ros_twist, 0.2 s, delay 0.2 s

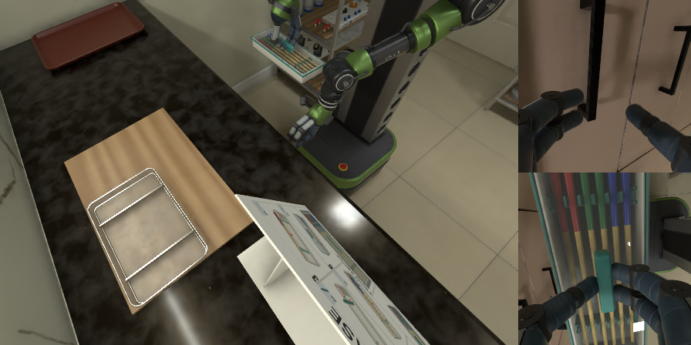R 355 -117 272, -10 -2 -99, -100 1 10, 8, tips 0 -12 143, 12 13 147, -12 13 146. L 500 108 102, 82 0 -57, -57 0 -82, 40, tips 0 29 146, 12 -28 147, -12 -28 147. Base. Camera 869 455 773, -26 -43 -86, -79 61 -6

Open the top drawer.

right_twist: {linear: {x: 0.000, y: 0.000, z: 0.000}, angular: {x: 0.00, y: 0.00, z: 0.00}}
right_gripper: {position: 0.000}
right_thumb: {thumb_x: 0.000, thumb_y: 0.000, thumb_z: 0.000}
right_index: {index_x: 0.000, index_y: 0.000, index_z: 0.000}
right_middle: {middle_x: 0.000, middle_y: 0.000, middle_z: 0.000}
left_twist: {linear: {x: 0.015, y: 0.000, z: -0.004}, angular: {x: 0.00, y: 0.00, z: 0.00}}
left_gripper: {position: 0.040}
left_thumb: {thumb_x: 0.000, thumb_y: 0.000, thumb_z: 0.000}
left_index: {index_x: 0.000, index_y: 0.000, index_z: 0.000}
left_middle: {middle_x: 0.000, middle_y: 0.000, middle_z: 0.000}
cmd_vel: {linear: {x: 0.000, y: 0.000}, angular: {z: 0.00}}
